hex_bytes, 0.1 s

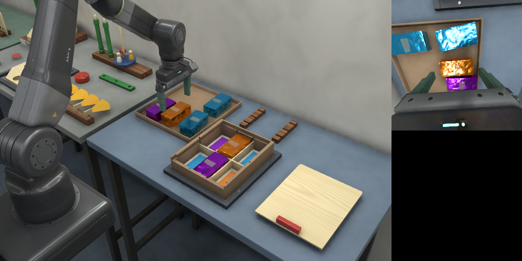R -93 689 1108, 0 100 0, -63 0 -78, 108. Base. Camera 768, -2 59 80, 100 4 0

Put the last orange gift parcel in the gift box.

7FF80185E7FF80080E04A800800800
